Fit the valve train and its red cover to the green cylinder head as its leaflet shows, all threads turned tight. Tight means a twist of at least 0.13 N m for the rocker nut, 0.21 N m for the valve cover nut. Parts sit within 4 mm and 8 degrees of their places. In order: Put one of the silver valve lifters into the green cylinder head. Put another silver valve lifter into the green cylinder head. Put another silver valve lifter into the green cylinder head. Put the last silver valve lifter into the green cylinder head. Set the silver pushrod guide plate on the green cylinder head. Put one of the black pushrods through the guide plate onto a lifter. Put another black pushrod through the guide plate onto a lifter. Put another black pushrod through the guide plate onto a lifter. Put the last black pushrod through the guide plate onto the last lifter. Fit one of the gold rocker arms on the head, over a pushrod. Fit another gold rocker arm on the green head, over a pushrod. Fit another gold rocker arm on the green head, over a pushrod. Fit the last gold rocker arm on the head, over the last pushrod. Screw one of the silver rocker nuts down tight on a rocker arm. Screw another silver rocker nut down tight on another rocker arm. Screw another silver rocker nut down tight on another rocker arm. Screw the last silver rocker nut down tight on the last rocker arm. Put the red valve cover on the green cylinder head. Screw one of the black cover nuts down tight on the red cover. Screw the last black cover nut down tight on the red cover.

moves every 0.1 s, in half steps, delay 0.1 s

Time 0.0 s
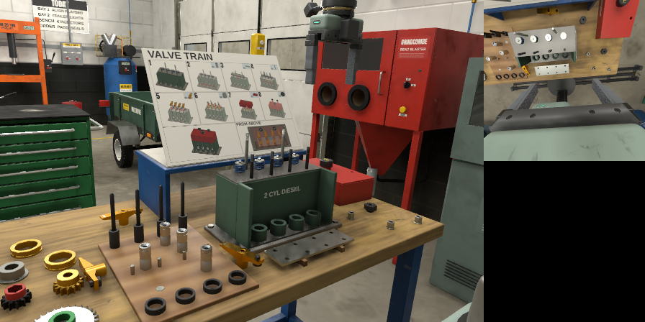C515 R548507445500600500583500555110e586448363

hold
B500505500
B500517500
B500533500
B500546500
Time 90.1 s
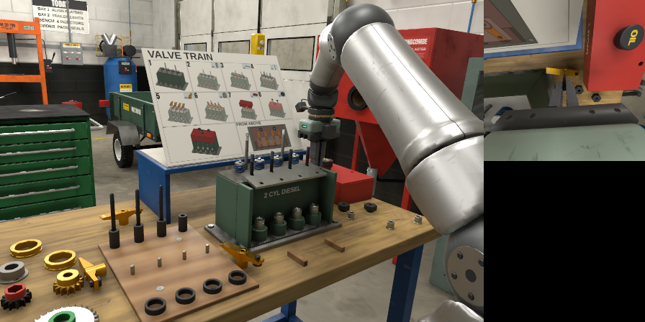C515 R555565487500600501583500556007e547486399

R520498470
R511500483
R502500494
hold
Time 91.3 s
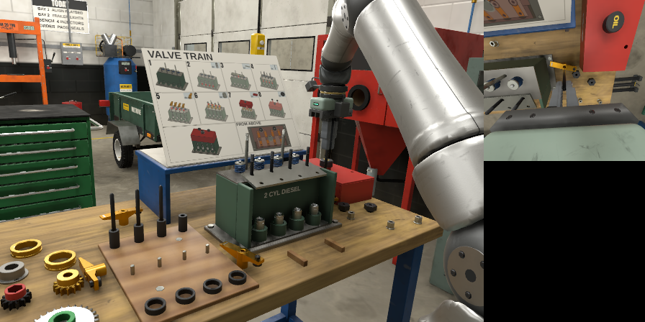C515 R559547481500600500583500556007e549476391

R451418488503500502500
R425442483503500502500
R409468478503500502500
R399488473503500502500
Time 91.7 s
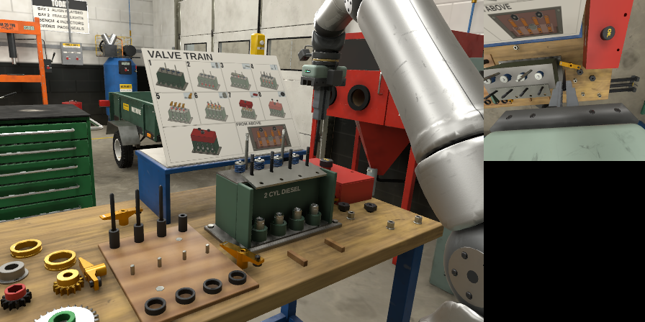C515 R549530478498600503583499556007e547472386

R397500474
R400516476500500503500e457496474
R404530477502500504500
R410546476503500502500
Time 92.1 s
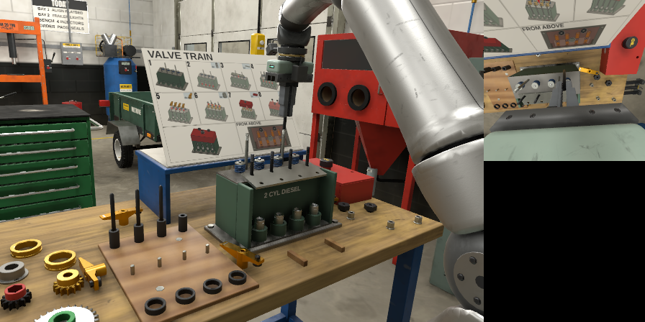C515 R526530473497600505583500556007e538469380

R417560480503500502500
R429576484503500502500
R443584486503500502500
R451582488503500502500
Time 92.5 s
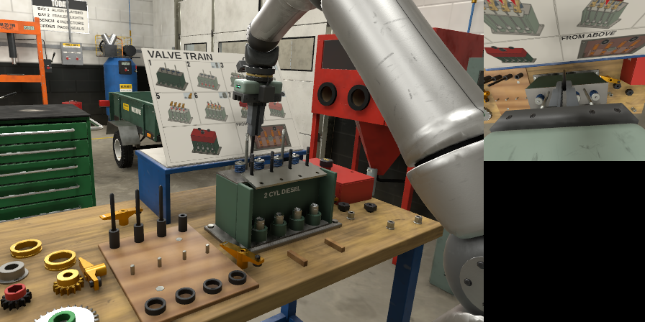C515 R508543468495600507583500555007e531470377

R457576490
R474560495
R488544499
R497522500502500501500
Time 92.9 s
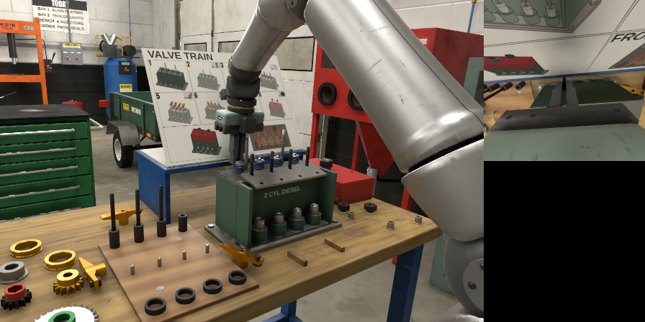C515 R499559466494599508583500555007e526473378

hold
hold
R501506498
R501516498
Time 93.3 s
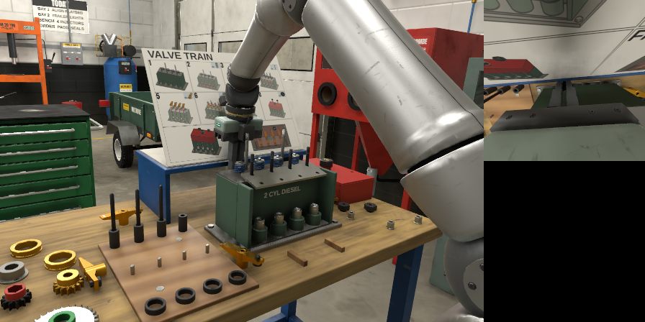C515 R499562466494599509583500555007e525474379

R500520500
R502518501498500499500
R514508505490500493500
R528500509484500488500
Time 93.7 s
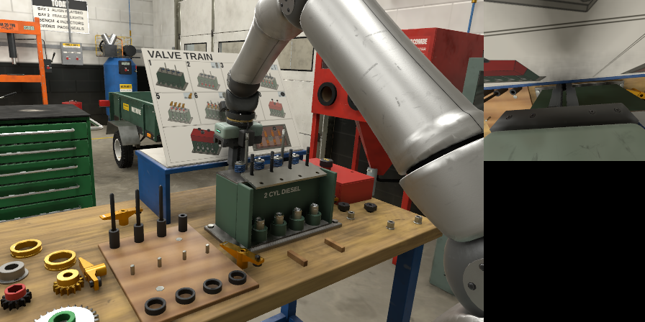C515 R499566466494599509583500555007e525475380

R540500508486500492500
R546500505
R546500510
R542500517
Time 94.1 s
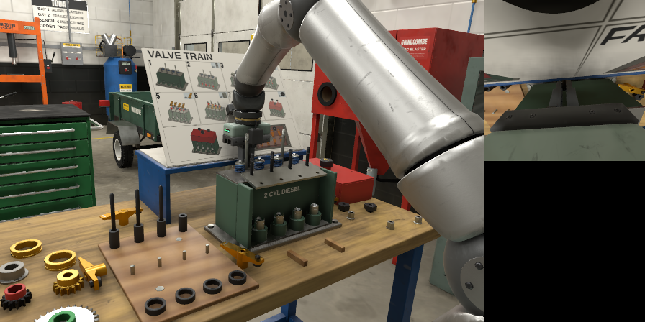C515 R507566468500600500583500556007e526479384

R540500523
R541500526
R539500528
R538500526e509514517
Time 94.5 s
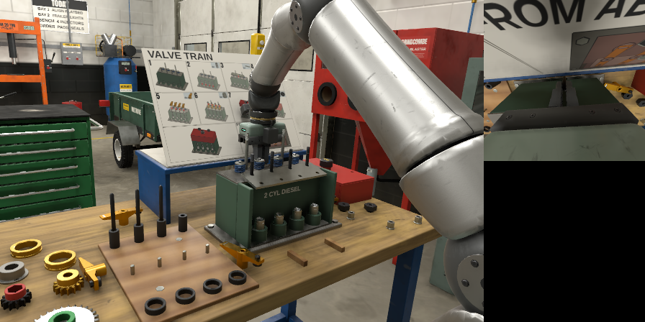C515 R516566472500600500583500555007e530480388

R539500525
R538500526501500498500
R539500528
R538500526
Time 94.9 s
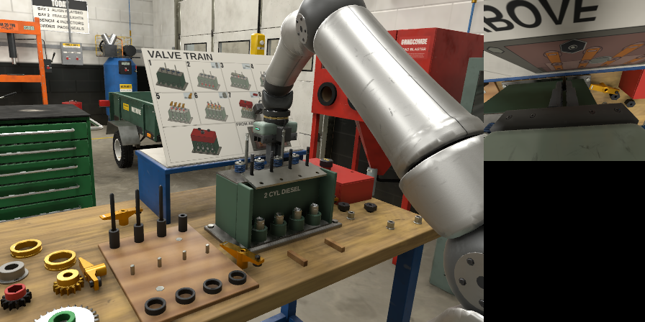C515 R525566478500600500583500555007e533483392

R539500525
R539500525
R541500526
R539500528
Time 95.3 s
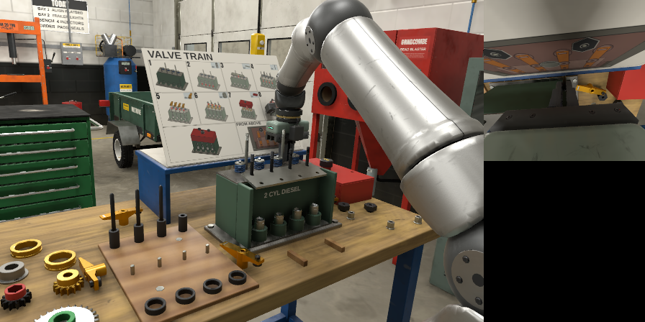C515 R534566484500600500583500555007e538486396

R540500523
R541500519
R544498511
R546500505
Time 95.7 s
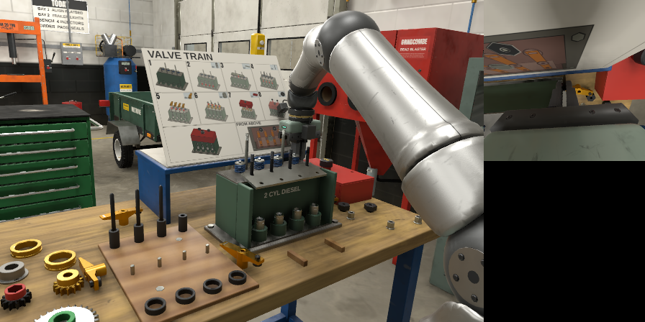C515 R543566489500600500583500555007e543490400

R546500502
R546500502
R542500507
R534500511
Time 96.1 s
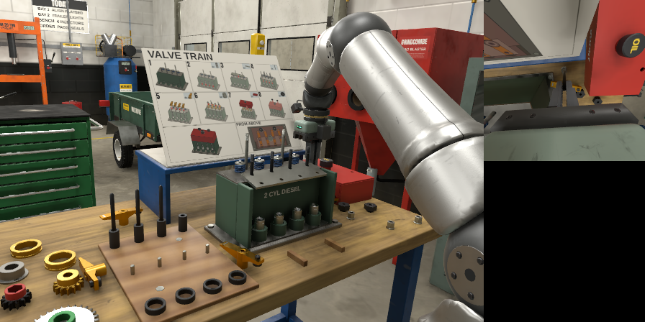C515 R553566490500600500583500555007e548490401

R518500509
hold
hold
hold
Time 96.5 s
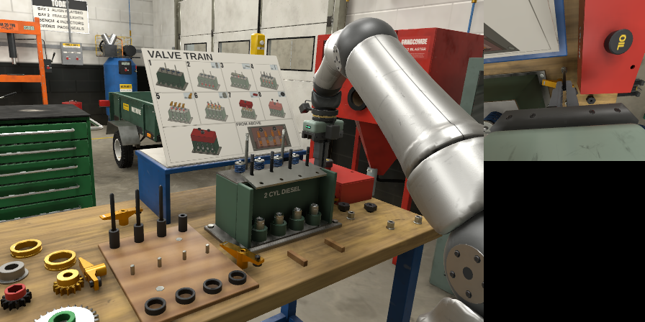C515 R558566492500600500583500555007e550492403

R500478500
R498456499
R499442494
R499440489
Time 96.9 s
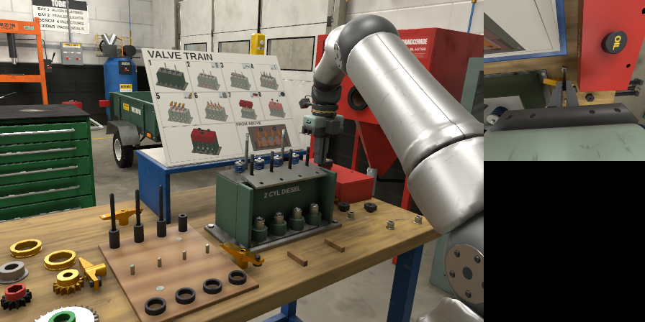C515 R557561492500600500583500555007e551490402

R493432472
R487424455
R484420445
R485422441497500500500e484444445
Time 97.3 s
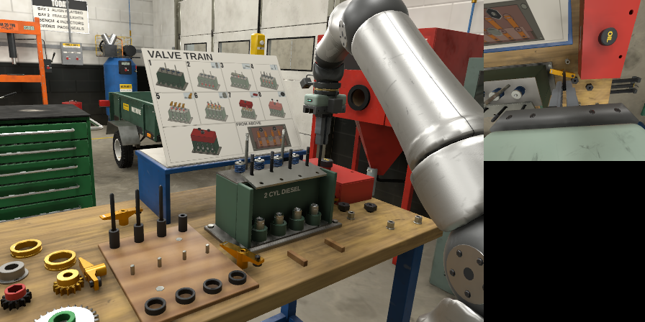C515 R556546486500600501583499555007e550481395

R484426435e485446441
R481434430498500499500e491442433
R481452420
R477472415498500499500
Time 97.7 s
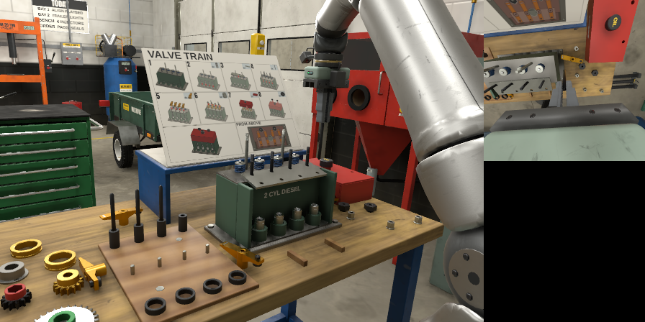C515 R552530471500600500583500555007e547467381

R477492415
R480508424
R486522452
R493528480
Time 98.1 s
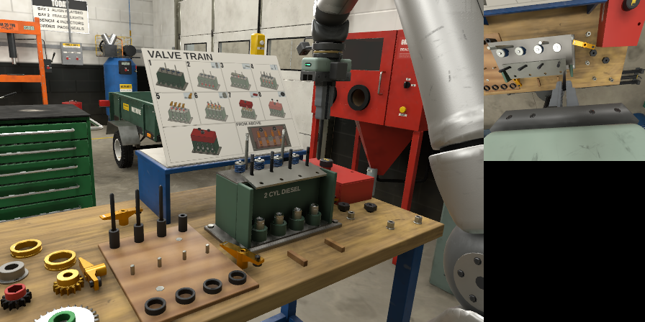C515 R547527453501600500583499555007e548456364

R496520495
hold
hold
hold
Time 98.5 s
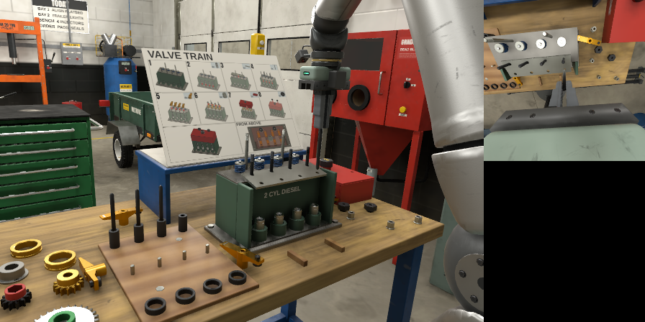C515 R546531450501600499583500555007e548455362

R502502501
R502506501497498500500
R502510501
R502510501
R503510500
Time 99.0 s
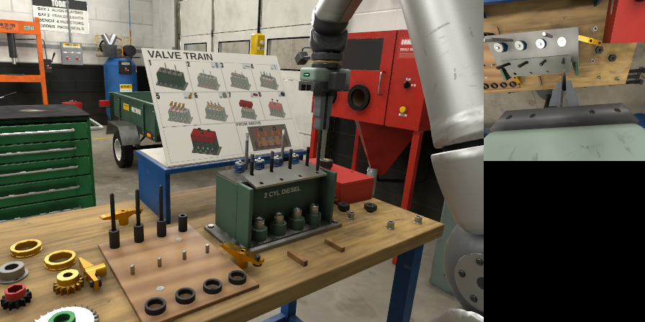C515 R547533450501600498583500556007e547456363

R500510500
R500508500
hold
hold
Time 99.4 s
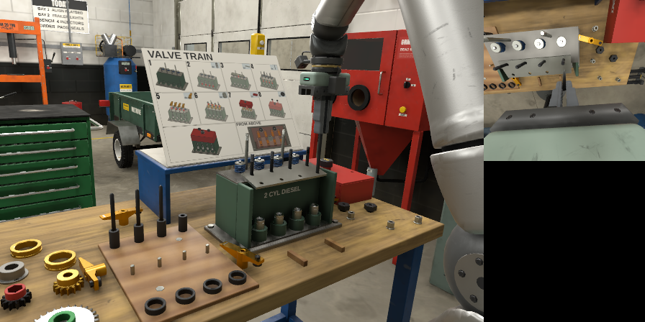C515 R547535450501600498583500556007e547456363

hold
R500518500
R500536500
R500542500
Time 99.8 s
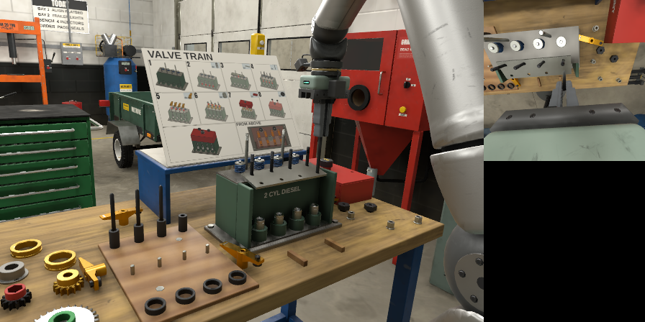C515 R547538450501600498583500556007e547456364

R501542498
R501542498
R500542500
R498542499
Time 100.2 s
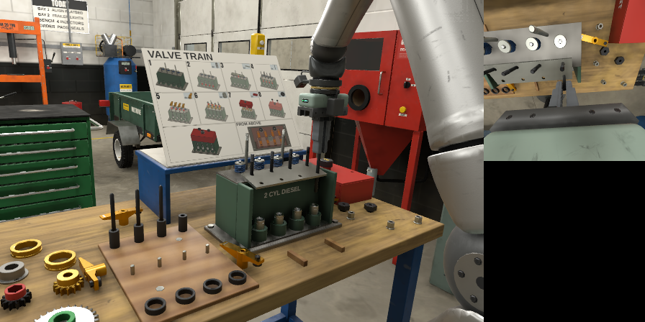C515 R547547450501600498583500556007e546457366

R498538499
R501528498
R501520498
R501512498
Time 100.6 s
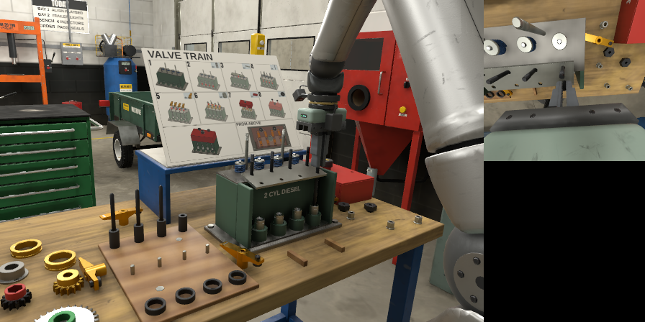C515 R547554450501600498583500556007e545459368

R501504498498500499513
hold
hold
hold
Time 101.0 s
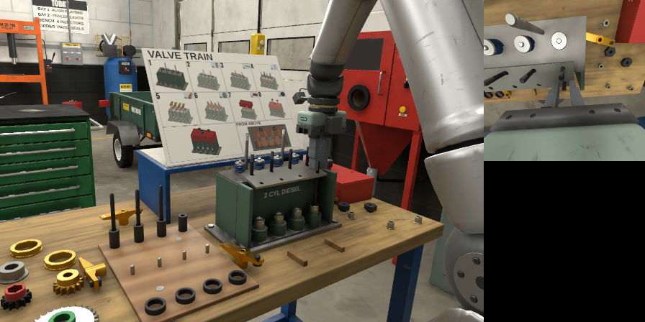C515 R547555450501600498583500556020e545459369

R499496502
R497476500
R493456500
R474444495
R450440490
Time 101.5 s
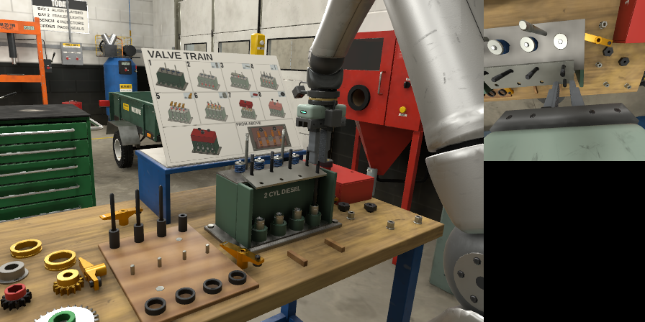C515 R546550450501600498583500556020e546458367

R432440483
R421446482502500501500
R409462481
R403482476
